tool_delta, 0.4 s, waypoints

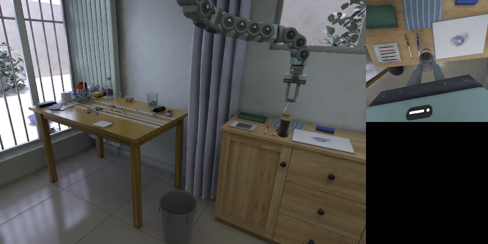R 624 306 1273, 0 100 0, 92 0 -39, 30. Base. Camera 1333, 1 34 94, 100 -4 0

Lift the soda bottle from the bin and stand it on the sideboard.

R500500502500501499470 B500500500
